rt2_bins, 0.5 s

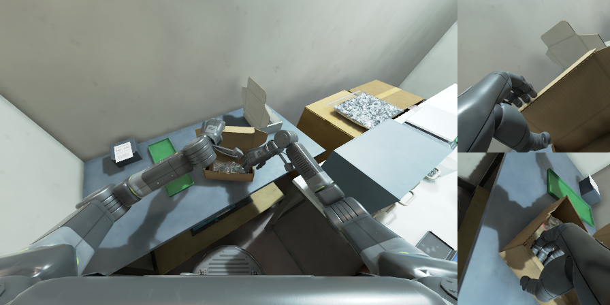R 478 -116 58, 18 0 -98, -18 98 -3, 32, tips 15 24 124, 21 73 125, 5 70 125, -12 67 121, -28 72 110. L 517 37 231, 50 -4 -86, -85 18 -50, 59, tips 15 -11 124, 21 -85 126, 4 -84 125, -12 -83 121, -28 -86 109. Base. Head 0 50. Camera 69 0 664, 64 0 -77, 0 -100 0

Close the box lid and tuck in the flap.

0 128 128 128 128 128 128 166 128 128 128 128 126 128 128 128 128 128 129 128 128 128 128 129 127 142 129 151 128 97 128 128 128 128 129 127 128 128 128 128 128 128 128 128 128 128 128 128 128 128
